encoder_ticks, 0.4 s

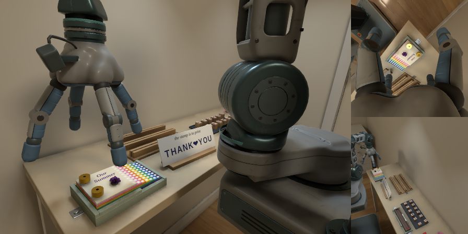R joints -69 18 -7 122 0 64 46, 297 375 966, 1 1 -100, 100 10 1, 160, tips 0 -93 158, 92 0 158, 0 92 158, -92 0 158. Torso joints 542. Base. Camera -45 471 1106, 74 -61 -29, -63 -77 4
1267,2250,1971,3439,2043,2773,2568,160,0,-93,158,92,0,158,0,92,158,-92,0,158,542,0,0,2048

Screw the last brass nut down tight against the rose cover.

1263,2220,1925,3429,2046,2833,2491,160,0,-94,158,94,0,158,0,94,158,-93,0,158,542,0,0,2048
